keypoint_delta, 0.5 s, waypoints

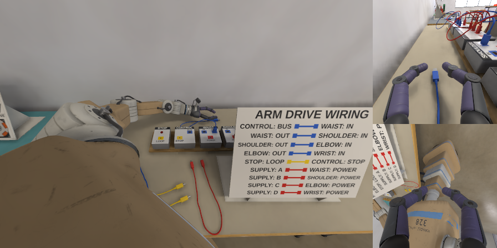R 415 245 -124, -39 91 15, 8 19 -98, 28, tips 0 -23 146, 0 22 146. L 163 466 571, 97 24 6, 6 0 -100, 29, tips 0 23 146, 0 -22 146. Base. Head 50 44. Camera 1340, 0 69 72, 100 0 0

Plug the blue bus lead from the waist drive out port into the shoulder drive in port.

R500500500500501495499499504t500500500 L507536499500498498499498507t500500501i500500500 B500500500 E499500
